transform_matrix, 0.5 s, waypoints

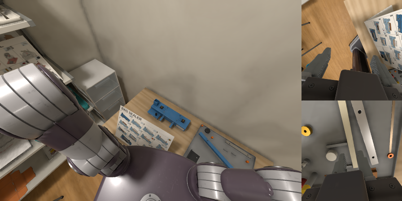R 72 -428 64, 1 0 -100, -42 -91 0, 29. L 170 410 391, 0 1 -100, 48 -88 0, 94. Base. Camera 11 16 905, 59 14 -80, 22 -97 0
right matrix: 0.907 -0.422 0.005 0.072 -0.422 -0.907 -0.001 -0.428 0.005 -0.001 -1.000 0.064; gripper: 0.029
left matrix: 0.878 0.478 0.003 0.170 0.478 -0.878 0.006 0.410 0.006 -0.004 -1.000 0.391; gripper: 0.094
base: 0.000 0.000 0.000

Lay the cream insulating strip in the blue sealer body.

right matrix: 0.910 -0.414 0.000 0.066 -0.414 -0.910 0.000 -0.426 0.000 0.000 -1.000 0.058
left matrix: 0.878 0.478 0.004 0.170 0.478 -0.878 0.009 0.409 0.008 -0.006 -1.000 0.392
